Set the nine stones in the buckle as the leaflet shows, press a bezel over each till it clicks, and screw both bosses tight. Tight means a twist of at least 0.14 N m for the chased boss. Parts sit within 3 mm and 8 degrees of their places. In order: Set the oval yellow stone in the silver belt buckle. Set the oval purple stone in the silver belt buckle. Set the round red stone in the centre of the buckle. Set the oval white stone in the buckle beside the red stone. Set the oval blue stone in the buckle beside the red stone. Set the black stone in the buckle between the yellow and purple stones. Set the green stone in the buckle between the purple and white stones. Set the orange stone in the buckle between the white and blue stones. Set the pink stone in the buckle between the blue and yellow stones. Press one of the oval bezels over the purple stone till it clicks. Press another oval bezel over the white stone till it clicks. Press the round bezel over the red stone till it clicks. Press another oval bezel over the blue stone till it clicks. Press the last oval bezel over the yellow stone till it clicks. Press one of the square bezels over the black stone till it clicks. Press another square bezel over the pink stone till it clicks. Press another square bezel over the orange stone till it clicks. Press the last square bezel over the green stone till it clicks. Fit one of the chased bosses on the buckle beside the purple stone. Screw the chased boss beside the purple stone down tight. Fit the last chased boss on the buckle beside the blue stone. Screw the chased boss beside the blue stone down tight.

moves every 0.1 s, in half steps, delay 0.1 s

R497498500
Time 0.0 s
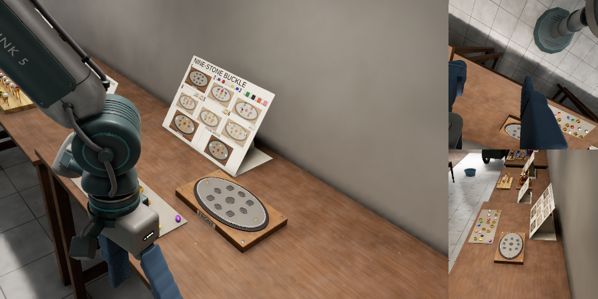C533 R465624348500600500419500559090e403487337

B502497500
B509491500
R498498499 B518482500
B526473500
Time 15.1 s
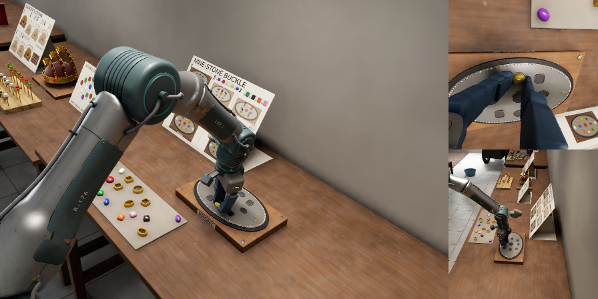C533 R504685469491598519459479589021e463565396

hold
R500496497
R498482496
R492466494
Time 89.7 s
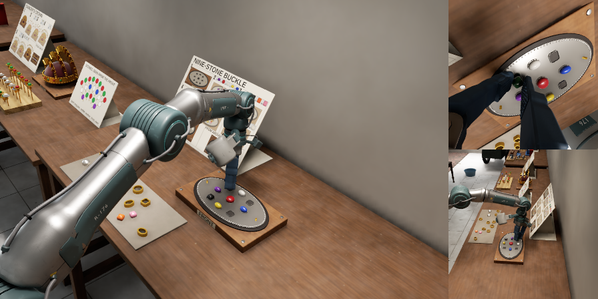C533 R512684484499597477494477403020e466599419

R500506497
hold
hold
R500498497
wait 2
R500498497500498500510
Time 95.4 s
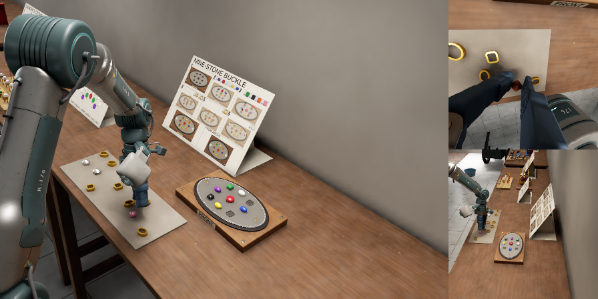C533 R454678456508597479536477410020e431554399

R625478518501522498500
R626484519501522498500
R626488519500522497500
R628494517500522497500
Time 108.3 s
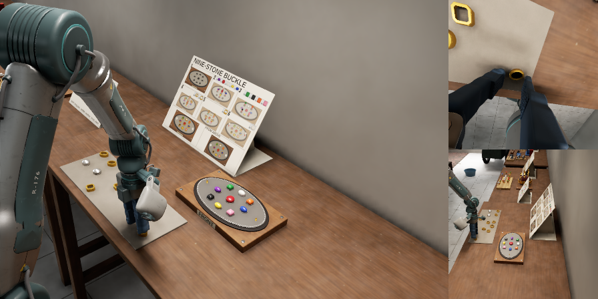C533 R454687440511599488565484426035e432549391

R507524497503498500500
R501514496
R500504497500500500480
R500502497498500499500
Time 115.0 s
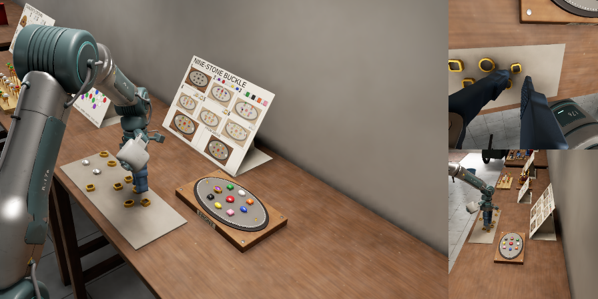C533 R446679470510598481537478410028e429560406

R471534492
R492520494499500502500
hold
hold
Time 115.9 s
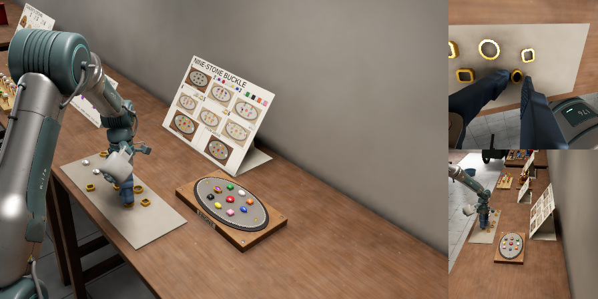C533 R439688468509597479537477410028e426563409

R505524496
R501514498
R500504497500500500484
hold
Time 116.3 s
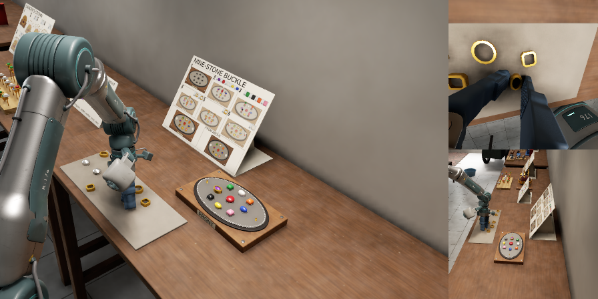C533 R440692468509597479537477410027e426565411

R500504497500500500500
hold
hold
hold
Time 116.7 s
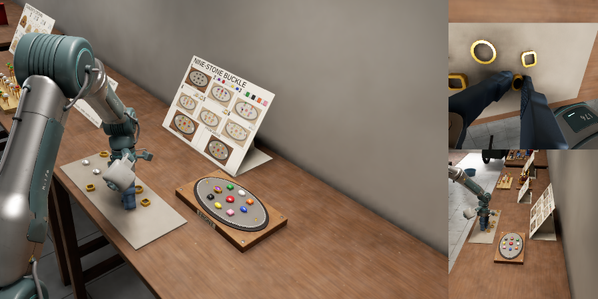C533 R440692468509597480537478410021e426565411

R500498497
R501482496
R507462497500502500500
R529440501500514500500
R555430505500528500500
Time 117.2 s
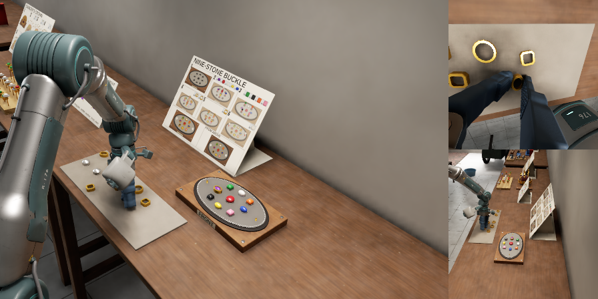C533 R440691468509597479537477410021e426564410

R580438508500542500500
R598452511502550501500
R610468512500556500500
R613476514500558500500
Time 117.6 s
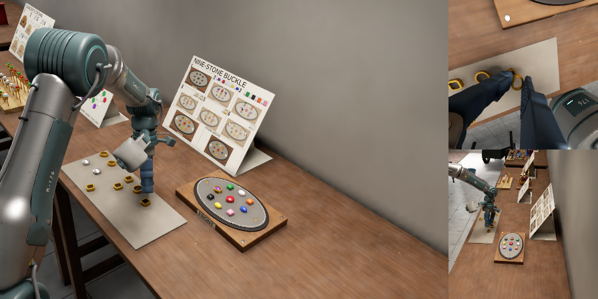C533 R456677470503598478511478403021e435562407

R613484514500558500500
R613488514501556498500
R613494514501556498500
R613498514501558498500
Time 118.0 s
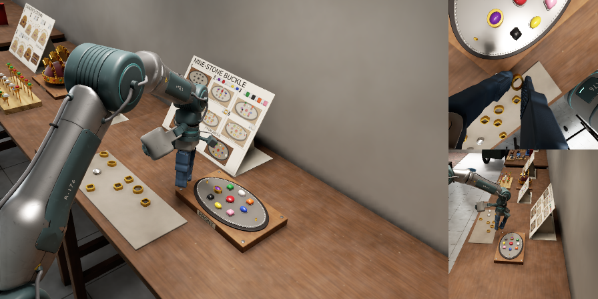C533 R479674473493597478470477407021e449569408

R613502514501558498500
R612508516503556500500
R604516516503552500500
R593522515501546498500
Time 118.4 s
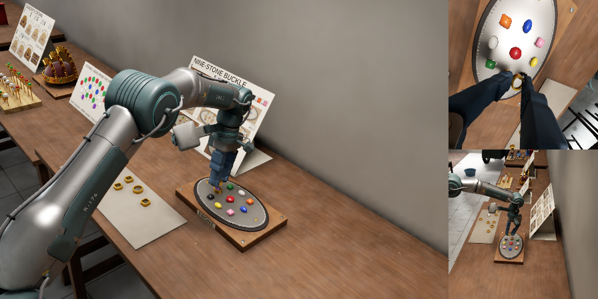C533 R503674477485597483435477428021e465582410

R566526510501534498500
R538526505501520498500
R514514500
R501502498501502498500
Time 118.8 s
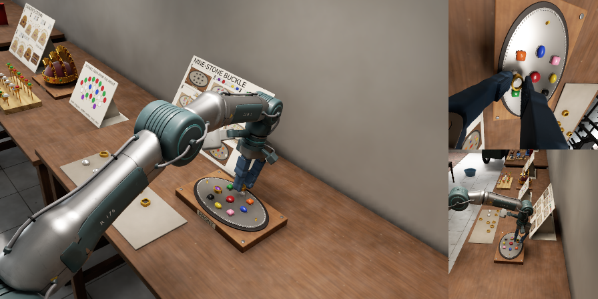C533 R518680479481597488418477447021e475597412

hold
hold
hold
hold
R497498498
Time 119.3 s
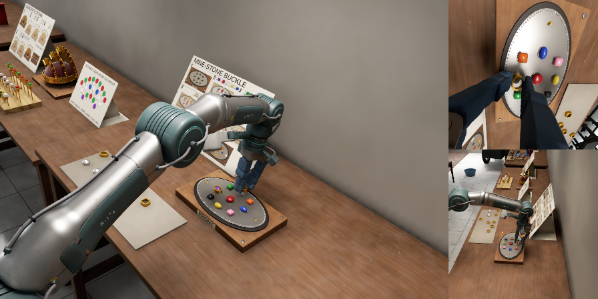C533 R519680479481598488418478447021e475597412

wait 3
R497504498
R497510498499502502500
R497516498
R498518499
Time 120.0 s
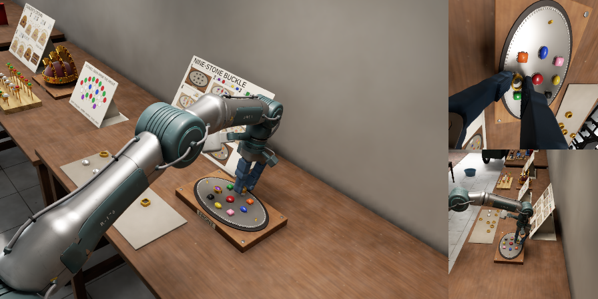C533 R518682479481597488418478448021e475598412

R497514498
R497506498
hold
hold
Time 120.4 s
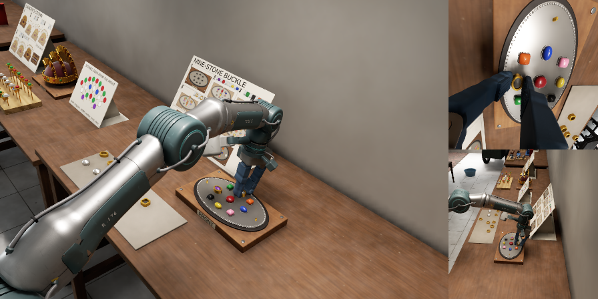C533 R518685479481597488418477448021e475599413

R500506497
R500512497
R498516499
R497522498
hold
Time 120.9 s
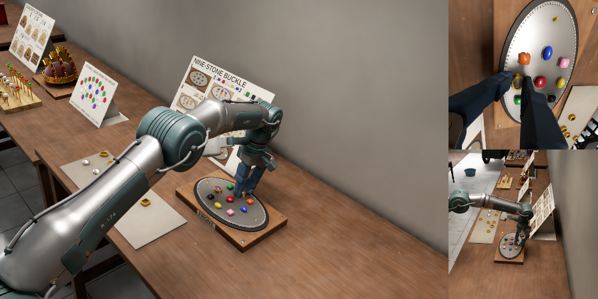C533 R518685479481597488418478448021e476600413

R497518498
R497512498
R497504498
R497498498
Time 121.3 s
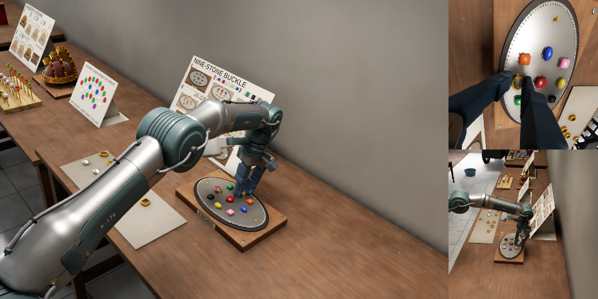C533 R518685479481597488418478448021e476600413

R497494498
R497492498
hold
hold
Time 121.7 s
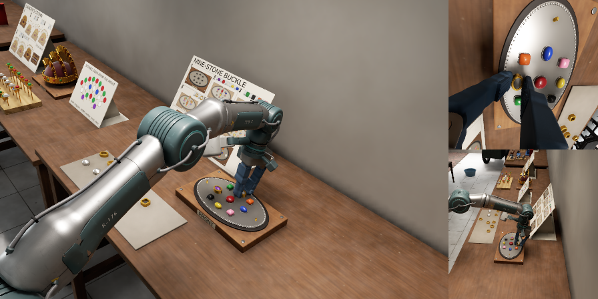C533 R518685479481597488418477448021e475599413

R497494498
R497496498501500498510
R497496498501500498504
hold
hold
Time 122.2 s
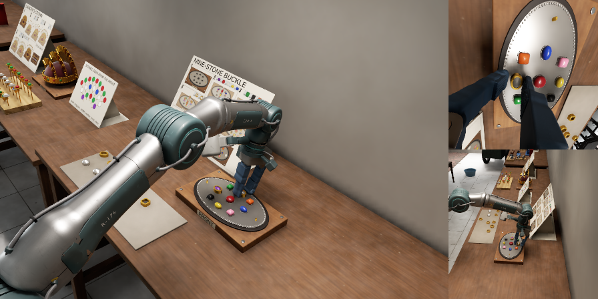C533 R518684479481598488418478448031e475598413

hold
hold
hold
hold
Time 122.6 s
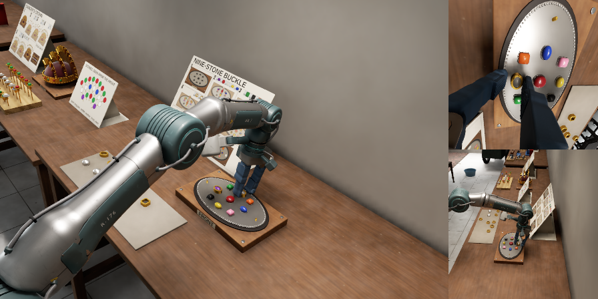C533 R518684479481598488417478448030e475598413

R500496497
R497478498
R487460498
R449452503501502498500
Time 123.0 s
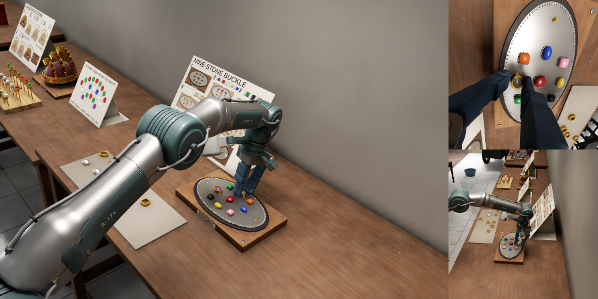C533 R518684479481597488418478448025e475598412

R409456507501504498500
R381466511502506497500
R371478511502506497512
R367488514502506497500
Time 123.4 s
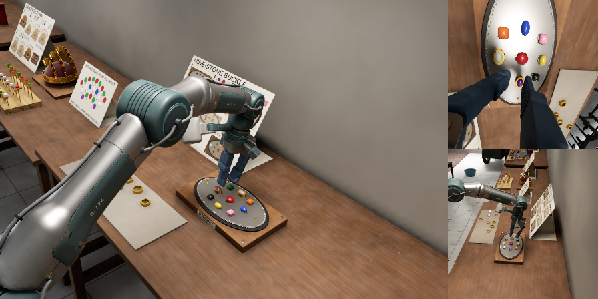C533 R506676480482598489416479450025e465583411

R367494514502506497500
R369500512502506497500
R368506509501506498500
R370512510501508498500
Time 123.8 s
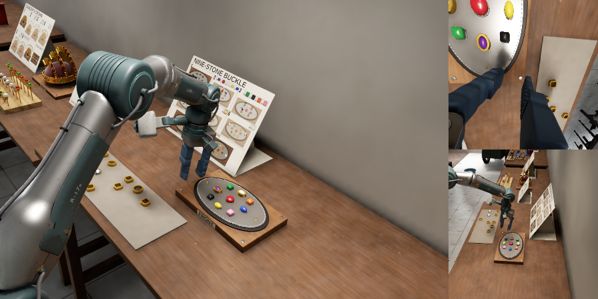C533 R475675484485599492413483454037e450571410

R371518511502508497500
R381526511502506497500
R397536507503504500500
R430540504
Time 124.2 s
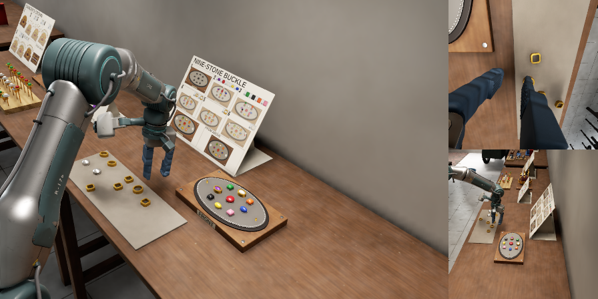C533 R448679487488599493410487458037e436567411

R463536500502502501500
R488520499
R497506498
hold
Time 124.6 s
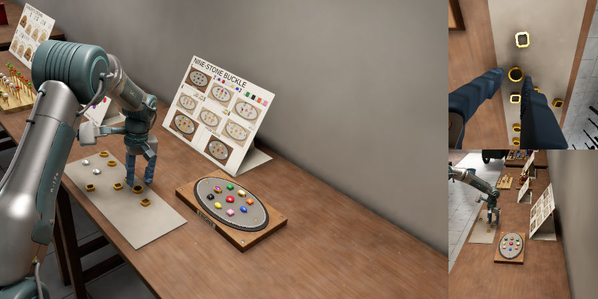C533 R438687488488599494410487459037e432569414

hold
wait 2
R504496498
hold
R502496497
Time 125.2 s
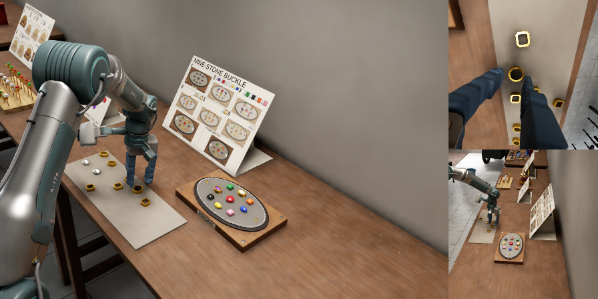C533 R438687488488599494410487459037e432569414

hold
hold
R497508490500502500500
R496520485501504498500
R498526486
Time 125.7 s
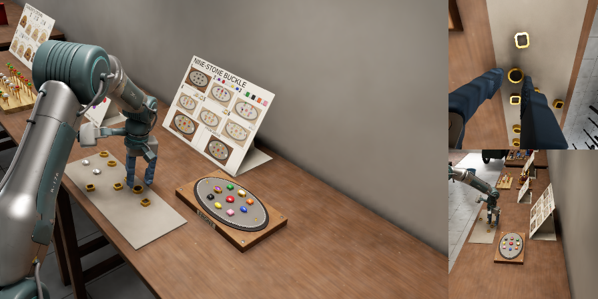C533 R438688487488599494409487460037e432569414

R500524493500502500500
R500514497
R501506498500500500480
R500500497
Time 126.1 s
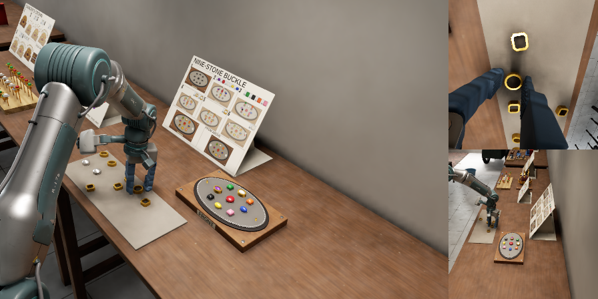C533 R438692486488599495409487461037e432571415

hold
hold
R500496497
R500480497
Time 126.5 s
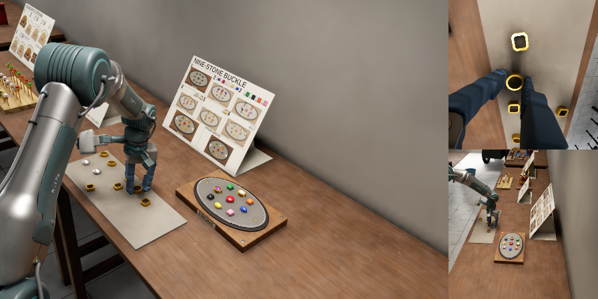C533 R438692486488599495409487461031e432571415

R505458496502502501500
R530436492502508501500
R558428487500516500500
R588436484500524500500
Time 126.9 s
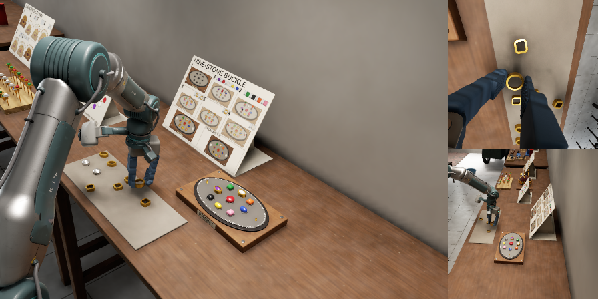C533 R442683485488599496407487465031e433567412

R604452481500528500500
R617468478500530500500
R619478477498532499500
R619486477498532499500
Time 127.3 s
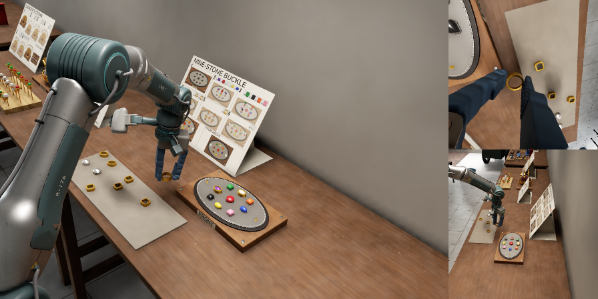C533 R464675482486599498402486484031e442563406

R619492477498532499500
R619498477501532498500
R619504477501532498500
R611514479501530498500
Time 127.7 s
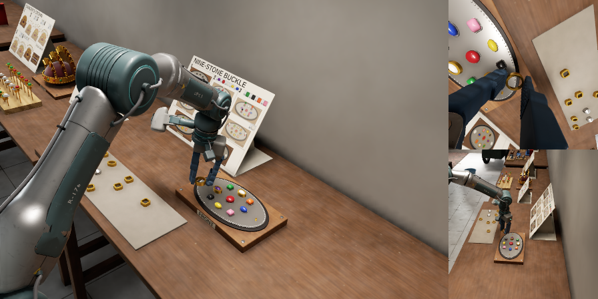C533 R489674477486599501401486508031e454566403

R599520482500528497500
R571526487500520497500
R540526492501510498500
R515516496501504498500
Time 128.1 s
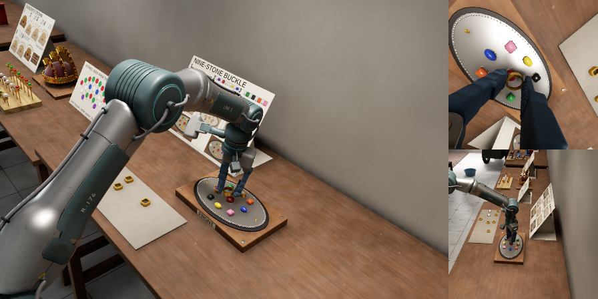C533 R507679474487599503404486525031e465572402

hold
hold
hold
R498498499
hold
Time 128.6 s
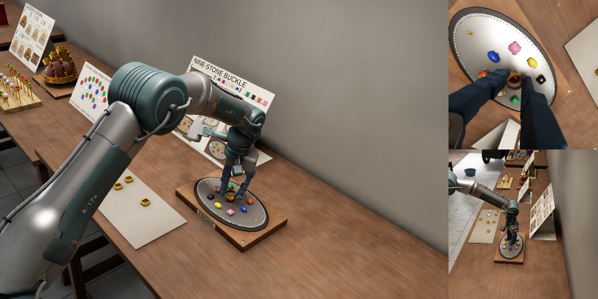C533 R508680474487599504404487526031e466574402

hold
R496498499
hold
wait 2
R501504498
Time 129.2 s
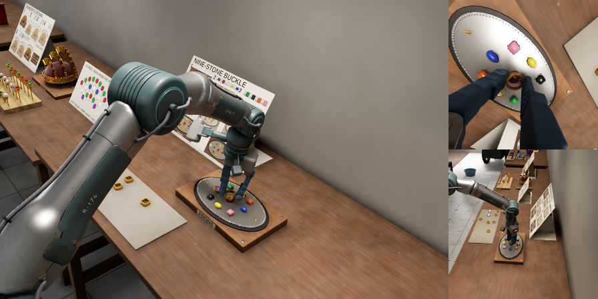C533 R508680474487599504404487526031e466574403

R501510498502502501500
R500516500
R498516499
R498514499
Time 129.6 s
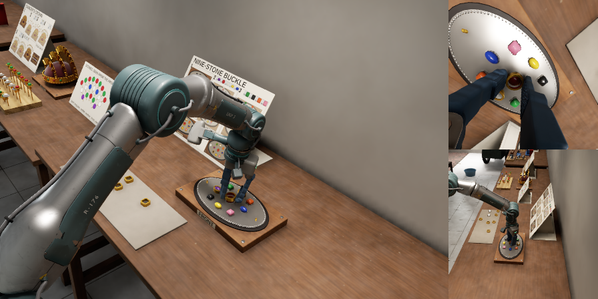C533 R508683474487599504405486527031e467575403

hold
hold
R498498499
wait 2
R500506497
R500512497
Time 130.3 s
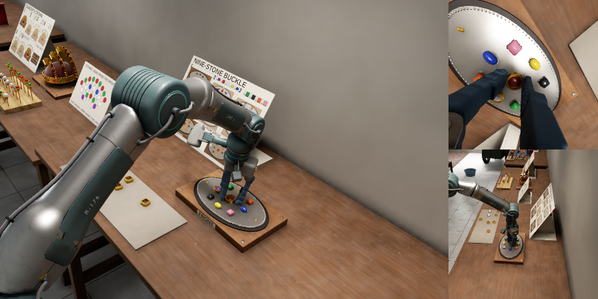C533 R508685474487599504405486527031e467576404

R500516497
R500520497
R500520497
R500518497
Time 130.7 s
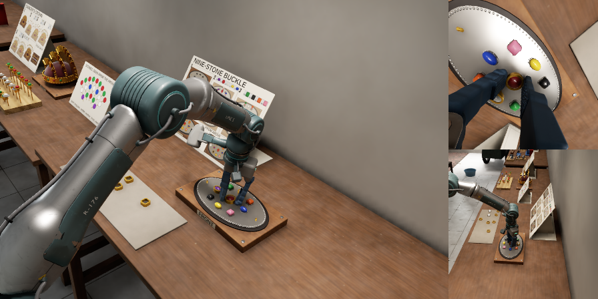C533 R508685474487599505405487527031e467576404

R500510497
R500502497
R500496497
R500492497
R500490497
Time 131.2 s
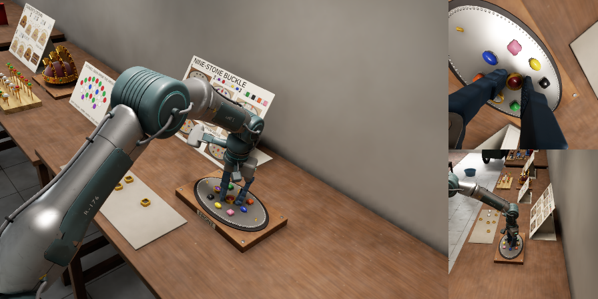C533 R508685474487599504405487527031e467576404

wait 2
R500494497
R498496499500500500510
R498496499500500500504
R498494499
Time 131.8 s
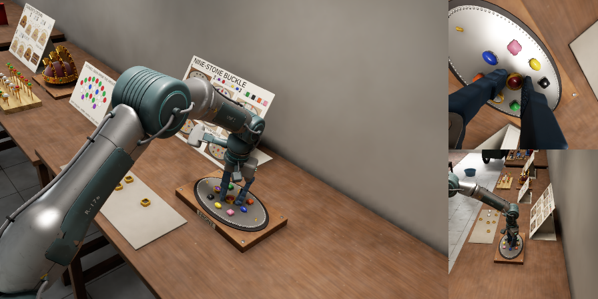C533 R508685474486599504405486527031e467576404

R496478499
R488460503
R456456520
R422462537
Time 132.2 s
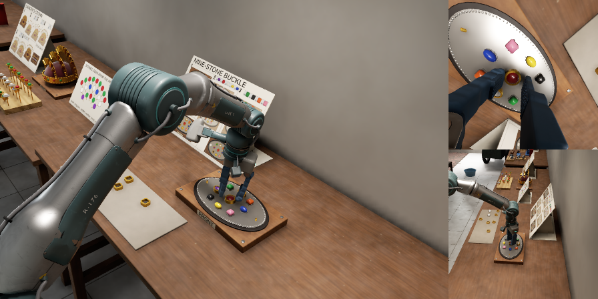C533 R507680475486599504405486527035e466574403

R395472550498502499500
R386478553
R382486556500502500500
R382492556502502501500
